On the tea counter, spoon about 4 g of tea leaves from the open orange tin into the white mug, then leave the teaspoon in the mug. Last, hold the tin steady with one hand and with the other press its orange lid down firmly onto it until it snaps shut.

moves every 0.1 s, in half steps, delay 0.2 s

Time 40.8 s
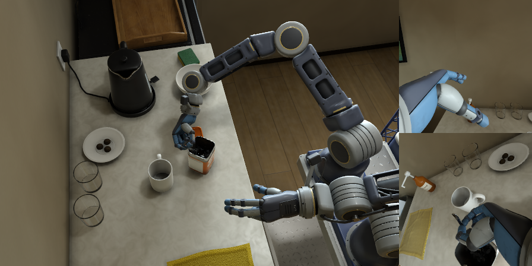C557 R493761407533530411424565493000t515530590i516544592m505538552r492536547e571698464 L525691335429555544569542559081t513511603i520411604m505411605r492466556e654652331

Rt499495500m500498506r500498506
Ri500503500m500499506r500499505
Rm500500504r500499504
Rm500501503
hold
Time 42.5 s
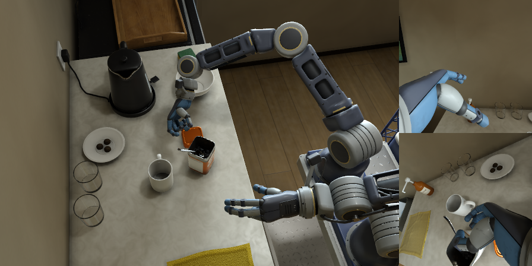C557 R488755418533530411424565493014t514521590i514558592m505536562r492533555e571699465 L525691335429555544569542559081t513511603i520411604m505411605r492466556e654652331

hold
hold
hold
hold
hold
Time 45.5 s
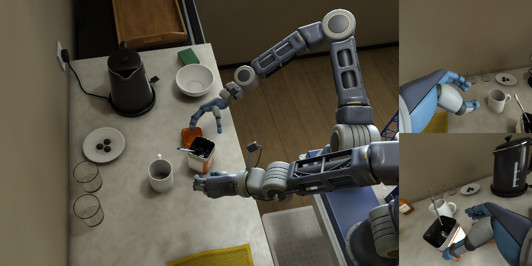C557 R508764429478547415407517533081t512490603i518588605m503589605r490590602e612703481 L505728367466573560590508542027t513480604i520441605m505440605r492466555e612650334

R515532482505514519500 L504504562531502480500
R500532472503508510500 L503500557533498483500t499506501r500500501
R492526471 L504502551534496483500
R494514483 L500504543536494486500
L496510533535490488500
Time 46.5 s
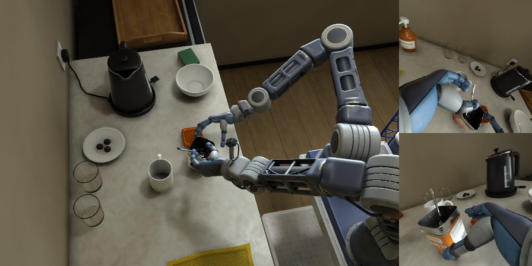C557 R511774424460546420411500545081t512490603i518588605m503589605r490590602e619724488 L503737392477533591583458537030t512482604i520440605m505439605r492466556e590658325

L473574481531484493500
L469570490526484493500
L471556508522488494500
L476532527512494496500
L486510531
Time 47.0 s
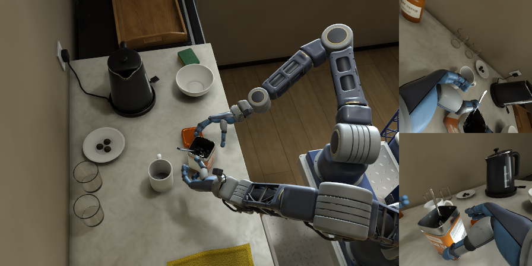C557 R511774424460546420411500545081t512490603i518588605m503589605r490590602e619724488 L495754389465510593574441534030t512482604i520440605m505439605r492466556e570672320

L494500521
hold
hold
hold
hold
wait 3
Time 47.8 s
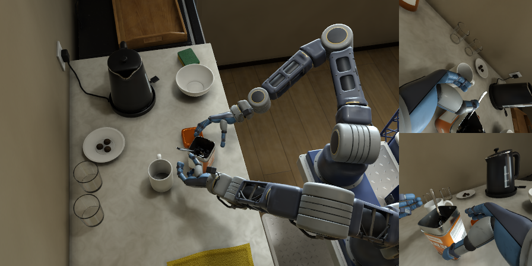C557 R511774424460546420411500545081t512490603i518588605m503589605r490590602e619724488 L492757394464507593572439533030t512482604i520440605m505439605r492466556e564678322

hold
L503496497
hold
L503496499
hold
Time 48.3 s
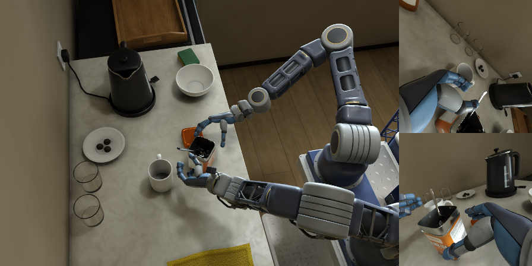C557 R511774424460546420411500545081t512490603i518588605m503589605r490590602e619724488 L492757394464507593572439533030t512482604i520440605m505439605r492466556e564678322

hold
hold
hold
hold
hold
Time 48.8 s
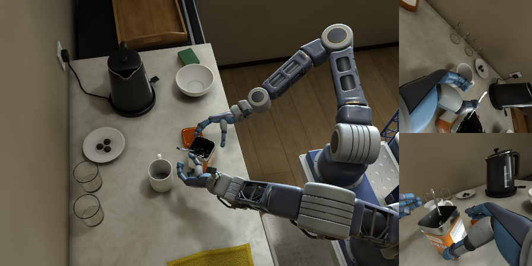C557 R511774424460546420411500545081t512490603i518588605m503589605r490590602e619724488 L492757394464507593572439533030t512482604i520440605m505439605r492466556e564677322

hold
hold
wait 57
R498506493 L497498507501504498500
R494512487 L492500514501508496500
R491518479 L485502522502512494500
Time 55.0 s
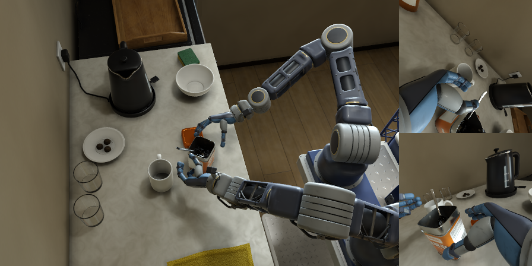C557 R511774424460546420411500545081t512490603i518588605m503589605r490590602e619724488 L492757394464507593572439533030t512482604i520440605m505439605r492466556e564677322

R489522474 L483502528502514494500
R488522470 L486502531501510496500
R489520472 L491500529
R493514480 L497500525
R495510485 L497500518
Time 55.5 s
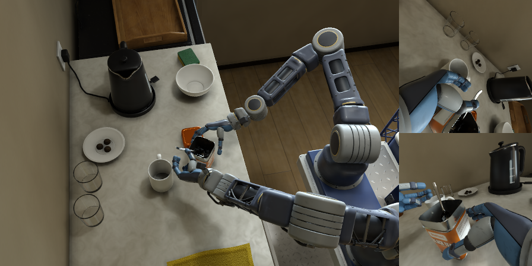C557 R508779419460546420411501545081t512490603i518588605m503589605r490590602e612729488 L488758400473507596572436525030t512482604i520440605m505439605r492466556e560683320

R499504491 L500498511
hold
hold
R501498498i500502499
hold
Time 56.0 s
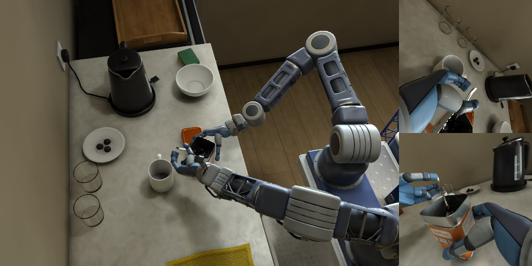C557 R506782416460546420411500545081t512490603i518588605m503589605r490590602e608731488 L487758405473507596572436525030t512482604i520440605m505439605r492466556e559683323

Rt500509502i499500500m500495500r500495500 Lt500495500i500504500m500505500
Rt500510502
Ri500501500m500495500r500495500 Lt500495500m500505500
Rt500506500m500495500r500495500 Lt500496500i500504500m500505500
Rt500499500m500495500r500495500 Lt500496500i500504500m500505500
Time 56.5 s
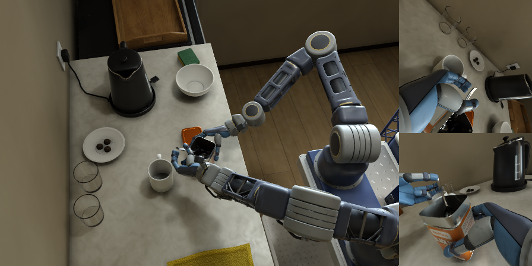C557 R506782416460546420411500545079t513495604i517587605m504586605r490586602e608731488 L487758405473507596572436525024t512479604i520442605m505443605r492466556e559683323

Rm500495500r500495500 Lm500505500
Rt500503500i500499500m500499500r500498500 Lt500497500i500504500m500505500
Rt500511501i500495501m500498500 Lt500496500i500504500m500505500
Rt501517501i500492502m500497500 Lt500496500i500504500m500505500
Rt501519500i500491502m500494500r500499500 Lt500496500i500504500m500506500
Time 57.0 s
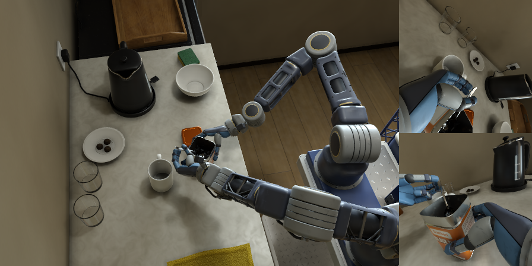C557 R506782416460546420411500545075t513497604i518588605m504581605r490580602e608731488 L487758405473507596572436525013t513474604i520447605m505450605r492466556e559683323

Rt501518500i500493502r500497500 Lt500496500i500504500m500506500
Lt500496500i500504500
Ri500493502 Lt500496500i500505500
R503498499 Lt500501500i500505500m500501499
Lt500497499i500501499m500503498
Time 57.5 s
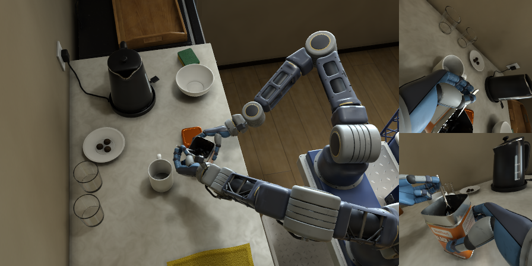C557 R506782416460546420411500545070t513501605i518584606m503582605r490580602e608731488 L487758405473507596572436525001t513469605i520453605m505457606r492466556e559683323

Lt501491497i499502498m499506497r500500498
Lt501484494i499503497m499507496
Lt502484494i499504498m499508496r500500497
Lt501486494
Li499505499r500500498
